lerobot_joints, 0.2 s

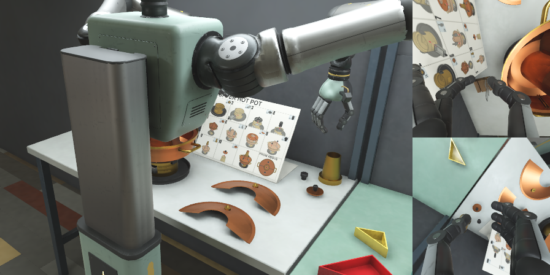R joints 128 58 -125 118 -79 16 12, 461 -326 324, 1 0 -100, -69 73 0, 38, tips 0 -29 145, 23 27 146, 0 27 146, -23 27 147. L joints 113 43 -122 107 -64 7 135, 546 230 254, 11 -6 -99, -95 30 -12, 22, tips 0 20 144, 23 -103 129, 0 -19 146, -23 -102 129. Torso joints 846. Base. Camera -614 -666 748, 73 55 -40, 61 -79 1
{"right_j1.pos": 128.3, "right_j2.pos": 58.0, "right_j3.pos": -125.2, "right_j4.pos": 118.0, "right_j5.pos": -78.9, "right_j6.pos": 15.9, "right_j7.pos": 12.1, "right_grip.pos": 30, "right_thumb_x.pos": 0.0, "right_thumb_y.pos": -28.8, "right_thumb_z.pos": 144.7, "right_index_x.pos": 23.0, "right_index_y.pos": 27.0, "right_index_z.pos": 146.4, "right_middle_x.pos": 0.0, "right_middle_y.pos": 26.5, "right_middle_z.pos": 146.4, "right_ring_x.pos": -23.0, "right_ring_y.pos": 26.7, "right_ring_z.pos": 146.9, "left_j1.pos": 112.6, "left_j2.pos": 42.5, "left_j3.pos": -121.7, "left_j4.pos": 106.6, "left_j5.pos": -64.1, "left_j6.pos": 7.2, "left_j7.pos": 134.8, "left_grip.pos": 17, "left_thumb_x.pos": 0.0, "left_thumb_y.pos": 20.3, "left_thumb_z.pos": 144.5, "left_index_x.pos": 23.0, "left_index_y.pos": -102.6, "left_index_z.pos": 129.1, "left_middle_x.pos": 0.0, "left_middle_y.pos": -19.0, "left_middle_z.pos": 146.5, "left_ring_x.pos": -23.0, "left_ring_y.pos": -102.3, "left_ring_z.pos": 129.2, "t1.pos": 846.1, "forward.pos": 0.0, "left.pos": 0.0, "turn_left.pos": 0.0}

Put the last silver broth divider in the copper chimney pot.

{"right_j1.pos": 128.2, "right_j2.pos": 57.9, "right_j3.pos": -125.2, "right_j4.pos": 117.8, "right_j5.pos": -78.9, "right_j6.pos": 15.9, "right_j7.pos": 12.1, "right_grip.pos": 30, "right_thumb_x.pos": 0.0, "right_thumb_y.pos": -28.5, "right_thumb_z.pos": 144.5, "right_index_x.pos": 23.0, "right_index_y.pos": 26.5, "right_index_z.pos": 146.4, "right_middle_x.pos": 0.0, "right_middle_y.pos": 26.4, "right_middle_z.pos": 146.3, "right_ring_x.pos": -23.0, "right_ring_y.pos": 26.6, "right_ring_z.pos": 147.0, "left_j1.pos": 112.7, "left_j2.pos": 42.8, "left_j3.pos": -121.8, "left_j4.pos": 106.4, "left_j5.pos": -64.2, "left_j6.pos": 7.4, "left_j7.pos": 134.8, "left_grip.pos": 18, "left_thumb_x.pos": 0.0, "left_thumb_y.pos": 20.4, "left_thumb_z.pos": 144.4, "left_index_x.pos": 23.0, "left_index_y.pos": -102.4, "left_index_z.pos": 129.3, "left_middle_x.pos": 0.0, "left_middle_y.pos": -19.1, "left_middle_z.pos": 145.9, "left_ring_x.pos": -23.0, "left_ring_y.pos": -102.4, "left_ring_z.pos": 129.1, "t1.pos": 846.1, "forward.pos": -0.3, "left.pos": -0.3, "turn_left.pos": 0.0}
